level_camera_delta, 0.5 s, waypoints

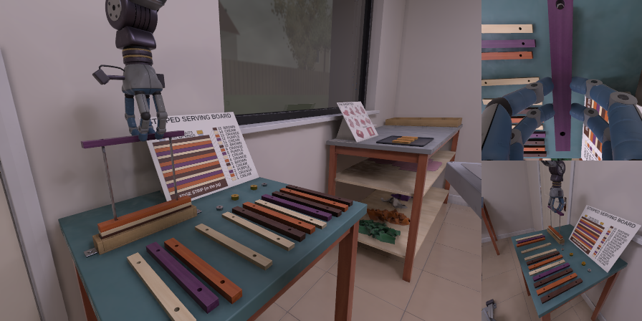R -218 56 545, 0 100 -1, -69 1 72, 16, tips 18 -15 145, 18 16 145, -18 16 145, -18 -16 145. Base. Camera 1132, -1 23 97, 100 4 0

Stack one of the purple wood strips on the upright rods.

R502512500500500505485t500521490i500470484m500470484r500531483 B500500500
